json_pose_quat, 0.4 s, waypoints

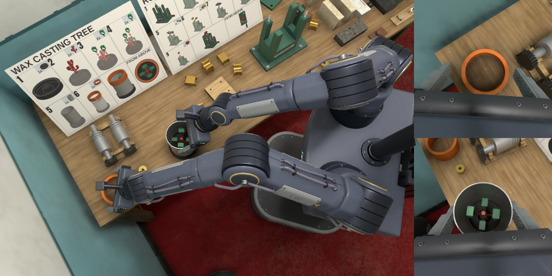R 568 111 922, 54 25 -80, 42 -91 0, 89. L 728 325 870, 58 11 -81, 18 -98 -1, 110. Base. Camera 399 347 1873, 9 -25 -96, -96 -27 -2
{"right": {"position": [0.568, 0.111, 0.922], "rotation": [0.067, -0.927, -0.205, -0.308], "gripper": 0.089}, "left": {"position": [0.728, 0.325, 0.870], "rotation": [0.031, -0.947, -0.083, -0.308], "gripper": 0.110}, "base": [0.000, 0.000, 0.000]}

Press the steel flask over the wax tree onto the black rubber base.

{"right": {"position": [0.568, 0.110, 0.918], "rotation": [0.075, -0.919, -0.232, -0.308], "gripper": 0.079}, "left": {"position": [0.729, 0.324, 0.871]}}
